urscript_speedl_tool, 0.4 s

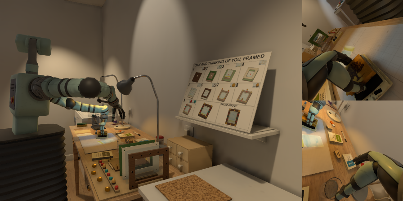R -215 223 1200, 0 100 0, 47 0 88, 81, tips 13 -10 103, 18 89 104, 3 90 105. L -406 405 1543, 0 100 0, -19 0 98, 57, tips 13 -6 104, 18 -75 106, 4 -75 105. Base. Camera 445, 0 9 100, 100 1 0

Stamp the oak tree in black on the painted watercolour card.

speedl(in_tool([0.000, 0.001, 0.000, 0.00, 0.00, 0.00]), a=5) # right
rq_move(0) # right
set_thumb([0.000, 0.000, 0.000]) # right
set_index([0.000, 0.000, 0.000]) # right
set_middle([0.000, 0.000, 0.000]) # right
speedl(in_tool([-0.005, -0.021, -0.072, 0.01, 0.01, -0.19]), a=5) # left
rq_move(123) # left
set_thumb([0.000, 0.000, 0.000]) # left
set_index([0.000, 0.000, 0.000]) # left
set_middle([0.000, 0.000, 0.000]) # left
set_base([0.000, 0.000, 0.000])
